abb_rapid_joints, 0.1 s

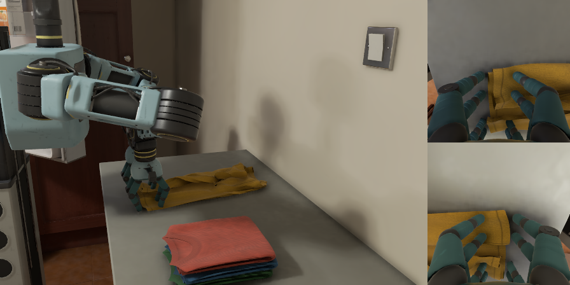R joints 85 27 -114 129 -113 72 98, 278 -47 796, 3 3 -100, -99 -16 -3, 45, tips 19 -30 131, 19 30 131, -19 30 131, -19 -30 131. L joints 72 36 -105 134 -121 82 112, 265 71 797, 4 -2 -100, 99 16 3, 45, tips 19 30 131, 19 -30 131, -19 -30 131, -19 30 131. Torso joints 662. Base. Camera 233 -1050 1292, 22 93 -30, 98 -22 2
T_ROB_R: MoveAbsJ [85.1,26.7,-114.1,128.8,-112.8,71.7,97.8], vmax, fine, tool0;
T_ROB_R: g_MoveTo 44.6;
T_ROB_R: Set_thumb [18.8,-30.3,131.0];
T_ROB_R: Set_index [18.6,30.4,131.2];
T_ROB_R: Set_middle [-18.6,30.3,131.1];
T_ROB_R: Set_ring [-18.6,-30.3,131.1];
T_ROB_L: MoveAbsJ [71.9,35.6,-104.9,134.2,-121.0,82.3,111.8], vmax, fine, tool0;
T_ROB_L: g_MoveTo 44.5;
T_ROB_L: Set_thumb [18.8,30.3,131.1];
T_ROB_L: Set_index [18.6,-30.4,131.3];
T_ROB_L: Set_middle [-18.6,-30.3,130.9];
T_ROB_L: Set_ring [-18.6,30.2,131.4];
Set_torso [661.7];
Set_base [0.0,0.0,0.0];

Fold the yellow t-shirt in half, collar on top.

T_ROB_R: MoveAbsJ [84.8,26.7,-114.4,128.4,-113.1,71.5,97.6], vmax, fine, tool0;
T_ROB_R: g_MoveTo 41.6;
T_ROB_R: Set_thumb [18.8,-27.3,130.5];
T_ROB_R: Set_index [18.6,26.4,130.7];
T_ROB_R: Set_middle [-18.6,26.3,130.6];
T_ROB_R: Set_ring [-18.6,-26.3,130.6];
T_ROB_L: MoveAbsJ [71.7,35.5,-105.1,133.6,-121.1,81.8,111.4], vmax, fine, tool0;
T_ROB_L: g_MoveTo 41.5;
T_ROB_L: Set_thumb [18.8,27.4,130.7];
T_ROB_L: Set_index [18.6,-26.4,130.8];
T_ROB_L: Set_middle [-18.6,-26.8,130.4];
T_ROB_L: Set_ring [-18.6,25.7,130.9];
